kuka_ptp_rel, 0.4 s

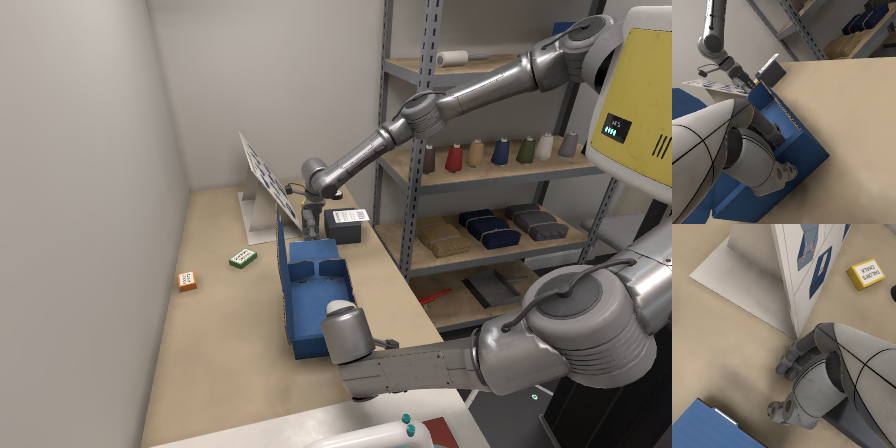R joints 52 39 -77 44 75 -57 101, 712 -421 33, -4 48 -88, 16 -86 -48, 37, tips 14 24 134, 25 77 135, 7 77 135, -11 78 132. L joints 52 24 -87 43 -33 42 68, 643 19 52, 9 -20 -98, 7 98 -20, 3, tips 17 -40 133, 24 -60 136, 5 -58 135, -11 -56 132. Torso joints 913. Base. Camera 691 599 700, -5 -86 -51, -100 6 0

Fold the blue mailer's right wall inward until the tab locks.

R: PTP_REL {A1 -0.09, A2 0.54, A3 -0.03, A4 1.20, A5 -0.36, A6 -0.16, A7 0.77}
R: GRIP(36.9)
L: GRIP(0.0)
